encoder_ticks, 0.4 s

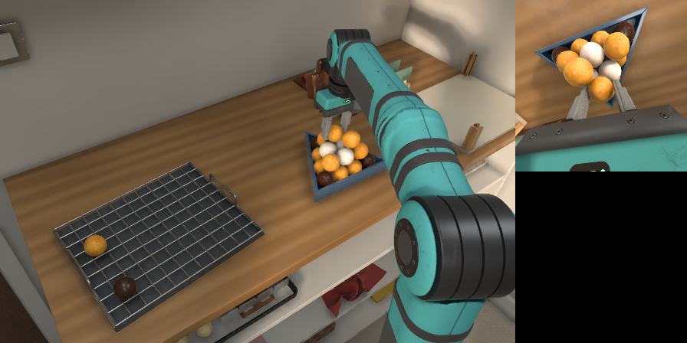R joints 27 1 97 0 81 -23, 605 -280 110, 0 0 -100, 8 100 0, 43. Camera -27 336 781, 62 -38 -69, -51 -86 2
2358,2064,3153,2050,2972,1788,43

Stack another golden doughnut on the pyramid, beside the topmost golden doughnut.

2357,2063,3156,2047,2966,1789,49
